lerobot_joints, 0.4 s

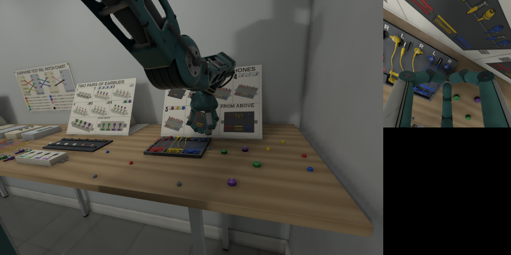R joints -46 39 58 40 -103 85, 371 401 40, 0 0 -100, 85 -53 0, 11, tips 0 -14 137, 12 7 137, -12 7 136. Torso joints 685. Base. Camera 195 -172 255, 20 93 -30, 97 -24 -10
{"j1.pos": -45.9, "j2.pos": 38.7, "j3.pos": 57.9, "j4.pos": 40.2, "j5.pos": -102.8, "j6.pos": 85.0, "grip.pos": 7, "thumb_x.pos": 0.0, "thumb_y.pos": -13.9, "thumb_z.pos": 136.7, "index_x.pos": 11.7, "index_y.pos": 6.8, "index_z.pos": 136.5, "middle_x.pos": -11.9, "middle_y.pos": 6.9, "middle_z.pos": 136.5, "t1.pos": 685.3, "forward.pos": 0.0, "left.pos": 0.0, "turn_left.pos": 0.0}

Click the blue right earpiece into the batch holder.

{"j1.pos": -47.5, "j2.pos": 46.8, "j3.pos": 37.1, "j4.pos": 37.0, "j5.pos": -99.5, "j6.pos": 68.1, "grip.pos": 12, "thumb_x.pos": 0.0, "thumb_y.pos": -17.9, "thumb_z.pos": 136.7, "index_x.pos": 15.7, "index_y.pos": 8.8, "index_z.pos": 136.5, "middle_x.pos": -14.9, "middle_y.pos": 8.9, "middle_z.pos": 136.4, "t1.pos": 685.2, "forward.pos": 0.0, "left.pos": 0.0, "turn_left.pos": 0.0}
